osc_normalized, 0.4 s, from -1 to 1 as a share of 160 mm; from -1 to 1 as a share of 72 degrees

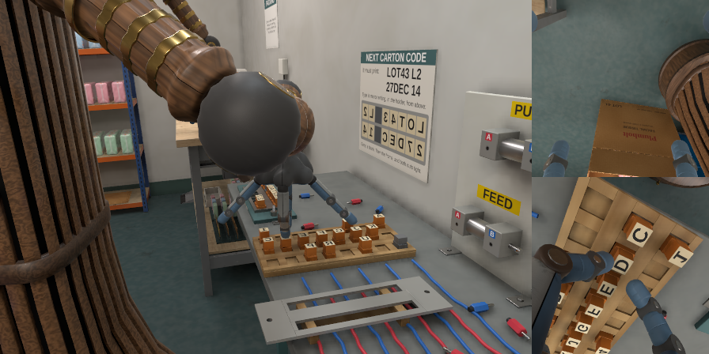R 446 -31 896, -1 -1 -100, 12 99 -1, 26, tips 0 -23 179, 146 0 158, 0 23 178, -146 0 158. L 211 744 1022, 0 0 -100, 93 -38 0, 195, tips 0 110 179, 110 0 179, 0 -110 179, -110 0 179. Base. Camera 413 -862 1271, -1 96 -30, 100 -1 -5

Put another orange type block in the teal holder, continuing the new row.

[-0.012, -0.004, -0.172, 0.006, -0.009, 0.009, 0.77, 0.000, 0.015, -0.001, 0.000, 0.000, 0.000, 0.000, -0.013, 0.006, 0.000, 0.000, 0.000, 0.000, 0.000, 0.000, 0.000, 0.000, 0.000, -1.00, 0.000, 0.000, 0.000, 0.000, 0.000, 0.000, 0.000, 0.000, 0.000, 0.000, 0.000, 0.000, 0.000, 0.000, 0.000]
